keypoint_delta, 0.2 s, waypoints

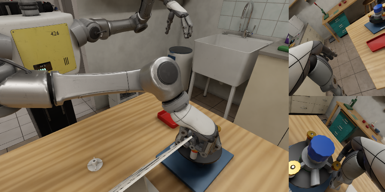R 140 369 315, 0 100 0, 89 0 -46, 16, tips 16 28 122, 18 74 124, 7 47 79, -11 43 70. L 161 185 893, 0 100 0, -76 0 65, 104, tips 9 10 133, 25 -112 135, 6 -113 135, -11 -113 131. Base. Camera 477, 0 53 85, 100 0 0

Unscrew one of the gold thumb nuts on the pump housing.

R489500490495500502503500496t500500500i499500500m500500500r500500501 L500500500 B500500500
